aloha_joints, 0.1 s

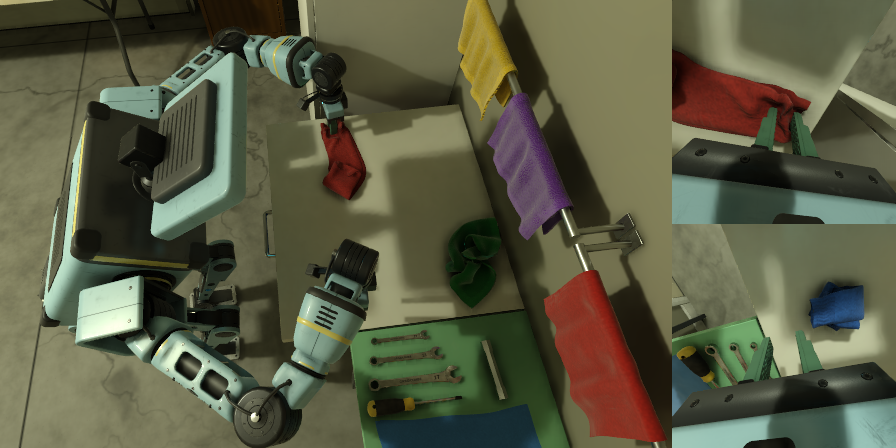R joints 139 48 -86 102 -79 102 -120, 524 -250 221, 0 -1 -100, 8 100 -1, 33. L joints 120 52 -74 95 89 -98 48, 565 301 136, 1 -6 -100, -10 99 -7, 21. Torso joints 252. Base. Camera 445 -549 1212, 6 44 -90, 99 -16 -1
[2.088, 0.903, -1.299, 1.655, 1.552, -1.702, 0.846, 0.19, 2.419, 0.832, -1.493, 1.774, -1.384, 1.780, -2.094, 0.30, 0.252, 0.000, 0.000, 0.000]

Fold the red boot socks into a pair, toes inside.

[2.083, 0.890, -1.303, 1.645, 1.552, -1.702, 0.849, 0.14, 2.419, 0.830, -1.494, 1.772, -1.384, 1.781, -2.095, 0.30, 0.252, 0.000, 0.000, 0.000]
